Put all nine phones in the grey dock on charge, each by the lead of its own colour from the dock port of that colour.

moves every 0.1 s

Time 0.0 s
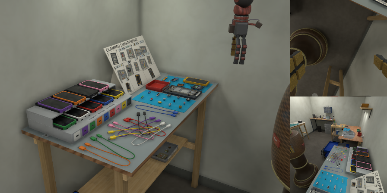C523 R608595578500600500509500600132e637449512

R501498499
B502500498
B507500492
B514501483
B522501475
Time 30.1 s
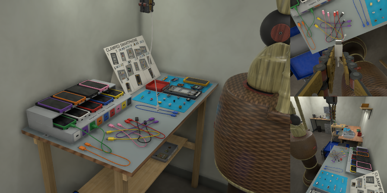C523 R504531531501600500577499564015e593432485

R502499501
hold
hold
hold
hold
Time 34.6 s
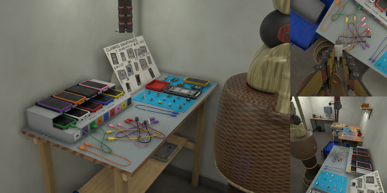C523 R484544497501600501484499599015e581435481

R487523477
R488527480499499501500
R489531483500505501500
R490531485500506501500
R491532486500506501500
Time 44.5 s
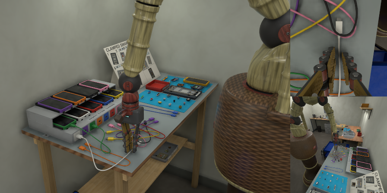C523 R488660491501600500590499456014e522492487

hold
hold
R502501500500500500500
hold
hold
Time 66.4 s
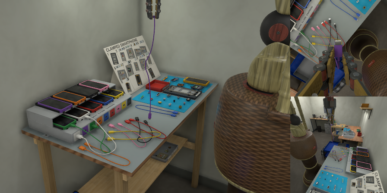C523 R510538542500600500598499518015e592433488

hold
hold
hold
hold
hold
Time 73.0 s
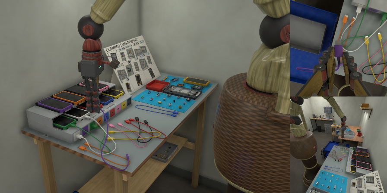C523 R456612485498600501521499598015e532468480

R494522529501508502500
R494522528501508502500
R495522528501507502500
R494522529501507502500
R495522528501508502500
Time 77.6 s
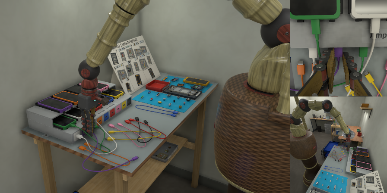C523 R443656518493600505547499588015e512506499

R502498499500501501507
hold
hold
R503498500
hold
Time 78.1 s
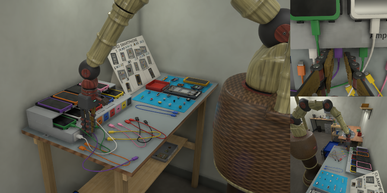C523 R442656518492600505548499588022e512504499

R503497500
R502492500
R503486499
R504476498
R507470496500501500496
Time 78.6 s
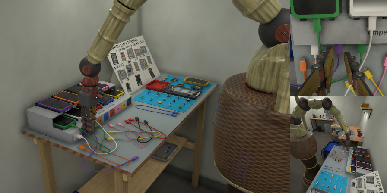C523 R444652517492600505548499588022e514500498

R513473491500507500500
R520485485499514500500
R524496482498525499500
R525502481498533499500
R528505478498537499500
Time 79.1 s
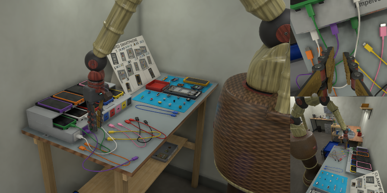C523 R452645510494600506573501568018e518491494

R532507475498537500500
R535507473497538500500
R537507472497538500500
R536507472497538499500
R535507473498538499500
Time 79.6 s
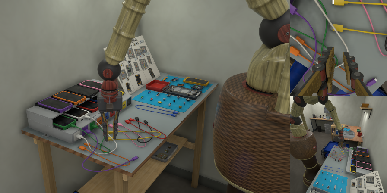C523 R469650496497600505600502509018e522488486

R535507473498538499500
R535507473498538500500
R533507475497538500500
R528506479497537500500
R523504483498532499500
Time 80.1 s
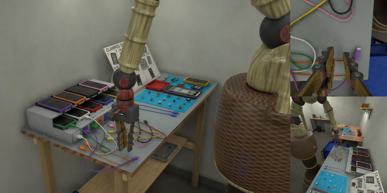C523 R485654483500600502584501446018e525487480

R519504486498525499500
R516504488499514500500
R514505490
R509503494
hold
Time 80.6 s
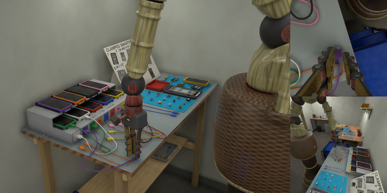C523 R492657477501600501570500428018e525488476

hold
hold
R503499503500501500500
R504500504
R504503504
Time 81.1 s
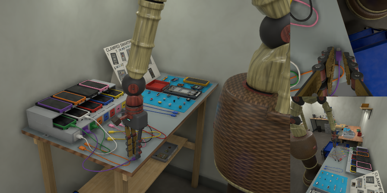C523 R493657478501600500569500428018e525488477

R503505502
R502506500
R500504499
R497502496
R494499494
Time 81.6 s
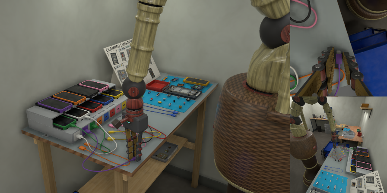C523 R492660478501600500569500428018e524491477

R493499492
R494499494499500500482
R497500497
R499501499
hold
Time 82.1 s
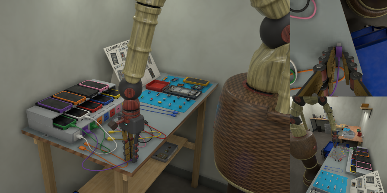C523 R490660476501600500569499428013e523492476

R502501500
hold
hold
hold
hold
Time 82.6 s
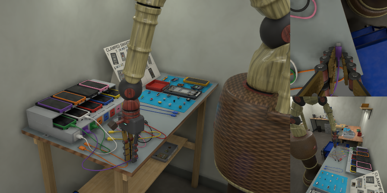C523 R489660476501600500569500428012e523492476

R497490502500495500500
R490479506500490500500
R478469512500485500500
R472468517500482499500
R472474517500474500500
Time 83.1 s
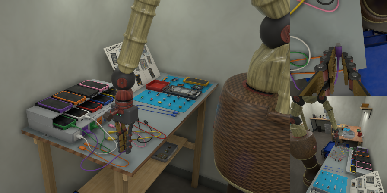C523 R482651480501600500581499442012e525486478

R476482515500467500500
R473485516500463500500
R464481520500462500500
R459478523500461501500
R458479525499461501500
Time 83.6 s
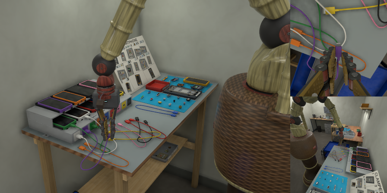C523 R465642489501600500600499501012e523485483

R460480524500461501500
R463482524500462500500
R465485527500464501500
R463487533500467501500
R462491542500470501500
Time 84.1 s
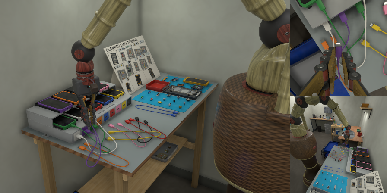C523 R445634503501600500580499560012e518490491

R462494548500472501500
R466498549500472501500
R470500546501474501500
R477502539501483501500
R483503532
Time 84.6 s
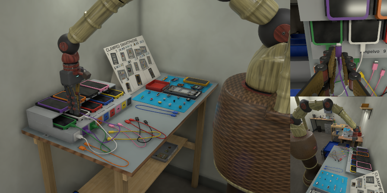C523 R428634526501600500547499588012e511504502

R488504523
R492504514
R496502506
R500500502
hold
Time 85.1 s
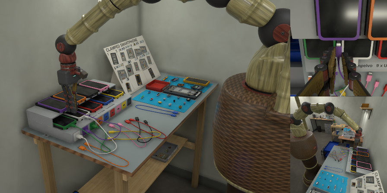C523 R423636532501600501546499589012e509510506

hold
hold
hold
hold
R500498501500499501500
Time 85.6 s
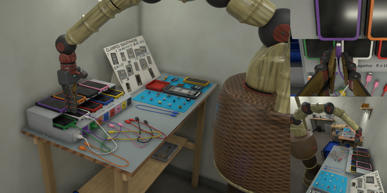C523 R423637532501600501546499589012e509510506

R499498502
R498498503
R498498503
R498497502
hold
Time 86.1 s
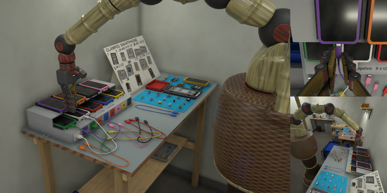C523 R422637533500600500545499589012e509512506

R499497502
R498497502501500501500
R495496504
R494496504501500502500
R494496505
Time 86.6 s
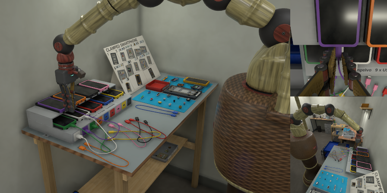C523 R420637534500600501545499589012e508514507

R495495504
hold
hold
R495495504
hold
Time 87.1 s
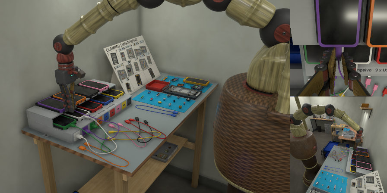C523 R420637534501600501546499589012e507515507

hold
R499496502501500502500
R502498500500500501510
R503498499500500501507
hold
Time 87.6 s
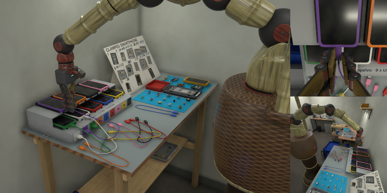C523 R420637534500600500546500589012e508514507

hold
Re494506502
hold
R502497500
R502492500
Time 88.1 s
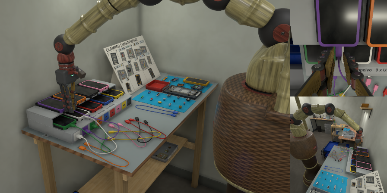C523 R421636534500600501546499589019e508512507

R504486499
R514481495
R528482493500500500505
R544492497500503500500
R557506505500507499500
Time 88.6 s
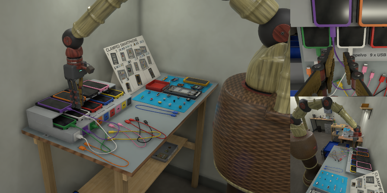C523 R433631532499600501548499588019e513499505

R563520512499509499500
R562526516499509499500
R562530518500509499500
R562529517500509499500
R560527515500509499500
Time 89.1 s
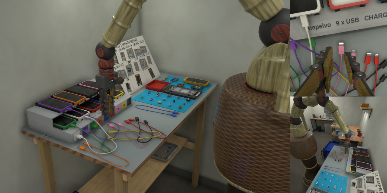C523 R464645540500600500561500579024e523493513

R556524514500508499500
R547521512500508499500
R539518510500507500500
R528514508
R520511506501502499500
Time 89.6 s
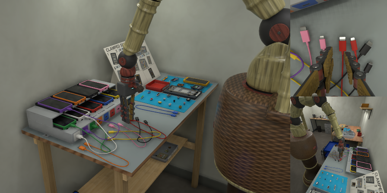C523 R484656545500600500569500572024e528494520

R510506503
hold
hold
hold
hold
R502502500
